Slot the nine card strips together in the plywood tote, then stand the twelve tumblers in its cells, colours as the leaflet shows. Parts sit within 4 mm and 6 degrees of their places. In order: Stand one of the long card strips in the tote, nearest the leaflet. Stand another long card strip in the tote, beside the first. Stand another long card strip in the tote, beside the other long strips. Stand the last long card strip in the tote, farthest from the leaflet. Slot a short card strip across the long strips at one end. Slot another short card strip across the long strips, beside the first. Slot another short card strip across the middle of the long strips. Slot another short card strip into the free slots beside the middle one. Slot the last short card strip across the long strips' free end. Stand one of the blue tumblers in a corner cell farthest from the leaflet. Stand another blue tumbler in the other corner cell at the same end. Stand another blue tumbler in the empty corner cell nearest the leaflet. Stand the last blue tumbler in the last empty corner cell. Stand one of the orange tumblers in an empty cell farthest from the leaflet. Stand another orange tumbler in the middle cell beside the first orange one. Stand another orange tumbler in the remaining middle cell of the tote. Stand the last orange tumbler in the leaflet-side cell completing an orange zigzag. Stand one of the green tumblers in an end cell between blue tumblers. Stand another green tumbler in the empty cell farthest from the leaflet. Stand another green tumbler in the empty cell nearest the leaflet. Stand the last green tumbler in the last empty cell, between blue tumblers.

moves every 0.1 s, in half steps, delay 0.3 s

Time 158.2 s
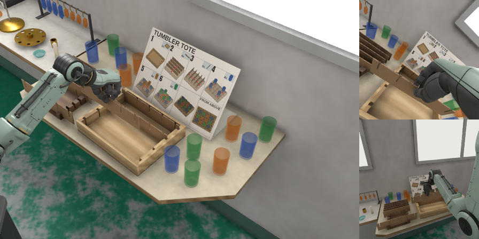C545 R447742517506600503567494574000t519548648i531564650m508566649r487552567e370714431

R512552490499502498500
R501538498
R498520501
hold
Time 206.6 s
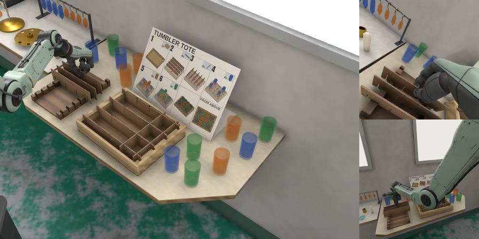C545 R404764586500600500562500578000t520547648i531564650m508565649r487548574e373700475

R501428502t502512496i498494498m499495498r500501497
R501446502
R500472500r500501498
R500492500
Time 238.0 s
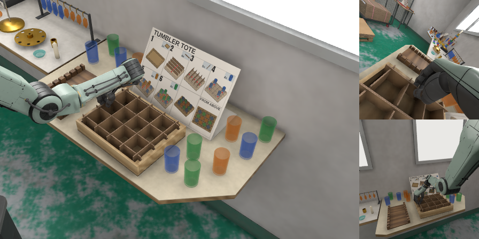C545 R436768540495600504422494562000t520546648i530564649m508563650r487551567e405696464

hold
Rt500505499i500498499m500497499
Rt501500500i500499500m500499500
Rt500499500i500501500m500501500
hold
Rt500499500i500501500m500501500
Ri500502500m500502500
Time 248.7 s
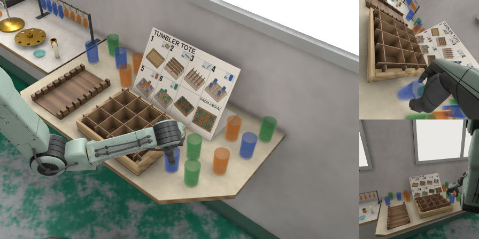C545 R501763475517599500498500600034t519519649i520591650m508553590r487548580e413722436

Rt501509499i501491499m500499496r500500497
Rt501513498i502487498r500500496
Rm500500496r500500496
Rt500513498i501486498m500500496r500500496
Rm500500496r500500497
Rm500500496r500500497
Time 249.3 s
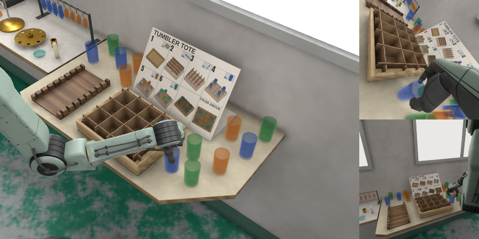C545 R501763475517599500498500600031t520521649i520589650m508552586r487548577e413722436

R500496500t501513498m500500496r500501497
R500472500
R500440500m500500497r500501497
R496416501
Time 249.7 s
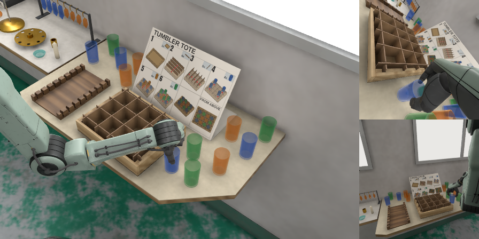C545 R501763475517599500498500600030t519521649i519589650m508552581r487548572e413722436

R487408506m500501498r500501498
R461424517500498500500
R433446527500496500500m500501498r500502499
R414470535501496502500
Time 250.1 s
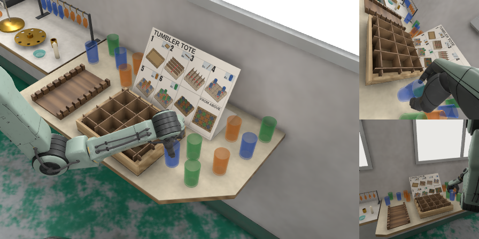C545 R500749476518598500499500600030t520521649i519589650m508552577r487550569e416721436

R406488537501496502500
R410500534501496502500
R421506530501496502500
R446512522501496502500
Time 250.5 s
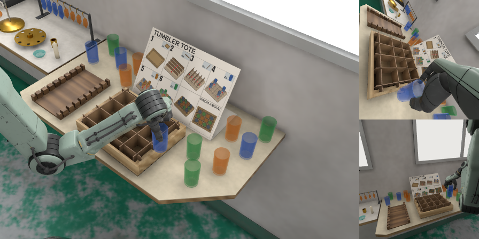C545 R485738482518598501496500600031t520521649i519589650m508554575r487552568e406724437

R468518513
R485514506t499512499
hold
hold
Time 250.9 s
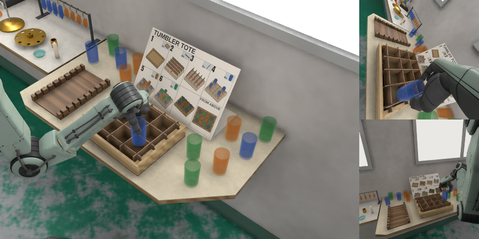C545 R470740488518598501494500600031t520521649i519589650m508554575r487552568e395726436

Rt500514498i502487498
hold
hold
R500522500
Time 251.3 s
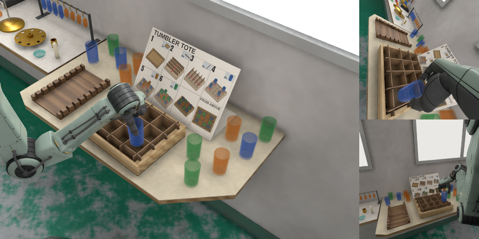C545 R469741488517598501494500600032t519520649i519588650m508554575r487552568e395726436

R500544500
R499554498
R499554498
R498550501
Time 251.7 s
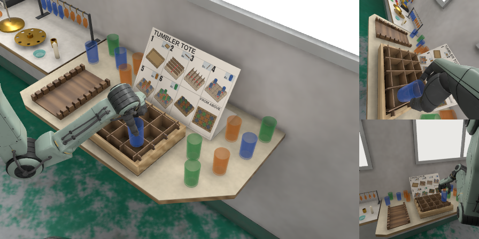C545 R469745488517599501494500600031t518521649i519589650m508554575r487552568e393726436

R498542501
R500528500t502513498
R500518500
R500508500
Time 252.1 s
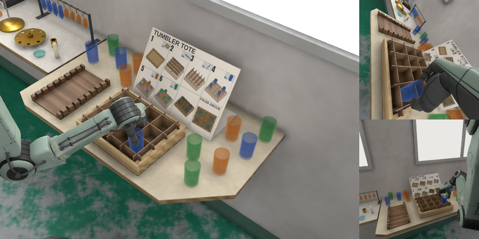C545 R469756488517599501493500600031t518521649i519589650m508554575r487552568e388726434

hold
hold
R498504501t501507499i501493499
Rt500499500i500499500
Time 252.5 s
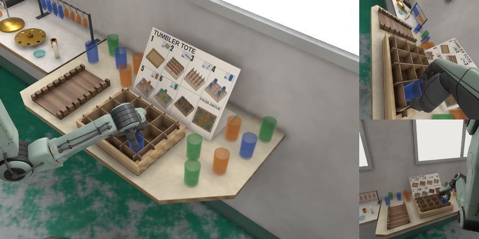C545 R469760488517599501493500600031t519521649i519589650m508554575r487552568e388726434

Ri500501500
R499502498
R500498500t501500500i500501500
R502494499t500499500i500501500
R513474501500506500500t500495500i500505500m500500501r500500501
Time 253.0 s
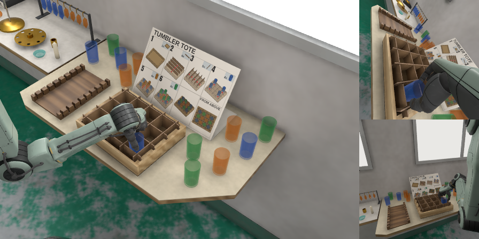C545 R469760488517599501493500600034t519519649i519590650m508554575r487552568e387726434

R527454501502512501500t500492500i500509500m500499506r500498505
R551462502505522505500t500493500i500509500m500498509r500497508
R572480505506532507500m500498509r500497508
R580492504504534507500m500500507r500499506
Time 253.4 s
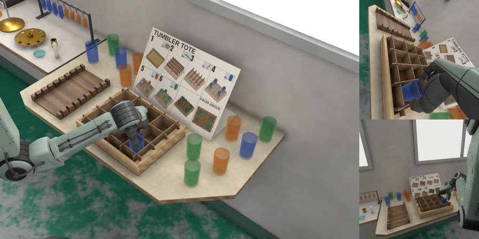C545 R472755488517599501498499600041t519514649i519596650m508553577r487551570e390726435

R582496504505536505500m500501505
R580496504505536505500r500500502
R578498503505536505500t500501500
R580500502505536505500
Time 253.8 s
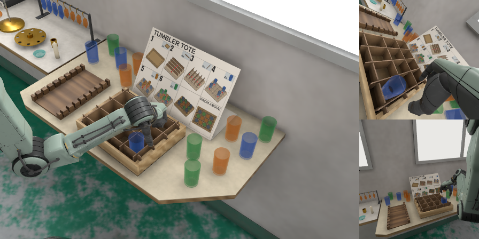C545 R489752489512599502524495597047t519510649i519601650m508552588r487548578e402725437

R582500504505536505500
R582498504507536504500
R580500504507536502500
R580500502505536503500
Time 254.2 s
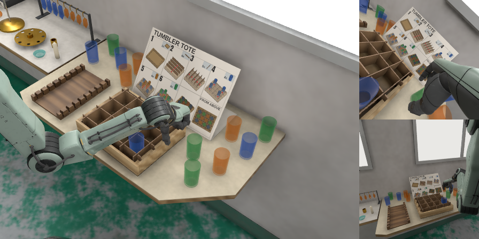C545 R504752490507600503547494588047t519511649i519601650m508552589r487548579e410723439

R578498503505538505500
R580498502505538505500
R580500504505536503500
R580500504505536503500
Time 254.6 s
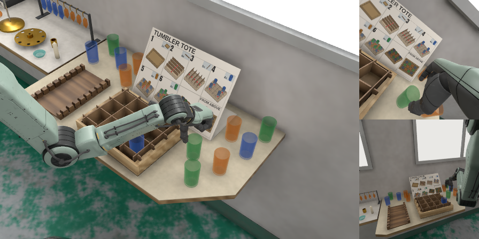C545 R524752490503600507572493569047t519511649i519601650m508552589r487548579e423717442

R578500505505536505500
R578500505505536505500
R580500502505536503500
R580500502505536503500
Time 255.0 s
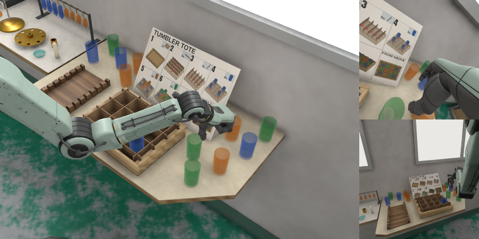C545 R542752491500599510589495546047t519511649i519601650m508552589r487548579e435710446

R578500503505536503500
R569502503503532503500
R561506504503528503500
R547510503502522501500
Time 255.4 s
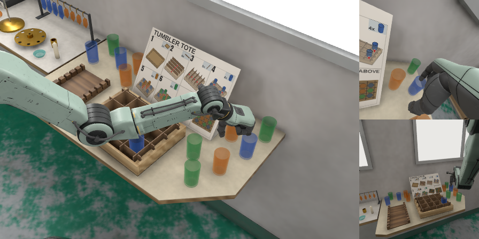C545 R560752492499599515598498520047t519511649i519601650m508552589r487548579e449700450

R530514502502516499500
R515512500
hold
hold
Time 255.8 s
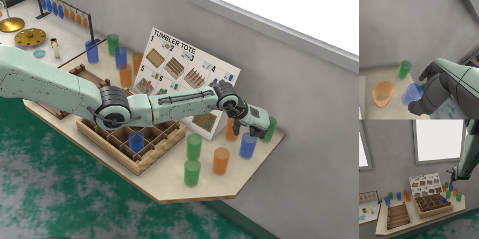C545 R571754492499598518600501503047t519511649i519601650m508552589r487548579e459688454

hold
hold
R499520502t500501500
R497538503t500505500i500496500
